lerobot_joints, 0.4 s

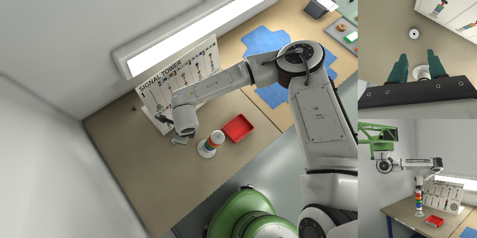R joints 52 89 -120 107 -101 61 27, 713 -11 104, 1 1 -100, 52 -85 0, 43. Torso joints 496. Base. Camera 602 138 860, 22 -25 -94, -70 -72 2
{"j1.pos": 51.7, "j2.pos": 89.2, "j3.pos": -120.5, "j4.pos": 107.3, "j5.pos": -101.0, "j6.pos": 60.6, "j7.pos": 27.2, "grip.pos": 46, "t1.pos": 496.2, "forward.pos": 0.0, "left.pos": 0.0, "turn_left.pos": 0.0}

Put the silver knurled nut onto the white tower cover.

{"j1.pos": 48.8, "j2.pos": 84.5, "j3.pos": -123.2, "j4.pos": 102.2, "j5.pos": -104.3, "j6.pos": 59.2, "j7.pos": 29.6, "grip.pos": 46, "t1.pos": 496.3, "forward.pos": 0.0, "left.pos": 0.0, "turn_left.pos": 0.0}
